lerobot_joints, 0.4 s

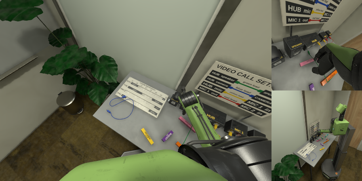R joints -10 28 115 -113 110, 327 -364 175, 7 13 -99, -27 -95 -14, 24, tips 15 27 125, 24 66 125, 6 66 125, -10 41 66. Torso joints 932. Base. Head -9 57. Camera 119 -11 846, 53 -8 -84, -15 -99 0
{"j1.pos": -9.7, "j2.pos": 28.0, "j3.pos": 115.1, "j4.pos": -112.9, "j5.pos": 109.7, "grip.pos": 25, "thumb_x.pos": 14.6, "thumb_y.pos": 27.3, "thumb_z.pos": 124.5, "index_x.pos": 23.7, "index_y.pos": 66.1, "index_z.pos": 125.1, "middle_x.pos": 6.2, "middle_y.pos": 66.4, "middle_z.pos": 125.2, "ring_x.pos": -9.9, "ring_y.pos": 40.6, "ring_z.pos": 65.7, "t1.pos": 932.2, "forward.pos": 0.0, "left.pos": 0.0, "turn_left.pos": 0.0, "pan.pos": -8.6, "tilt.pos": 57.3}

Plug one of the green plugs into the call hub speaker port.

{"j1.pos": -9.8, "j2.pos": 28.1, "j3.pos": 115.2, "j4.pos": -112.9, "j5.pos": 109.8, "grip.pos": 25, "thumb_x.pos": 14.5, "thumb_y.pos": 27.3, "thumb_z.pos": 124.5, "index_x.pos": 23.6, "index_y.pos": 65.9, "index_z.pos": 124.8, "middle_x.pos": 6.0, "middle_y.pos": 66.5, "middle_z.pos": 125.6, "ring_x.pos": -9.9, "ring_y.pos": 40.7, "ring_z.pos": 65.4, "t1.pos": 932.2, "forward.pos": 0.0, "left.pos": 0.0, "turn_left.pos": -6.3, "pan.pos": -8.5, "tilt.pos": 57.3}
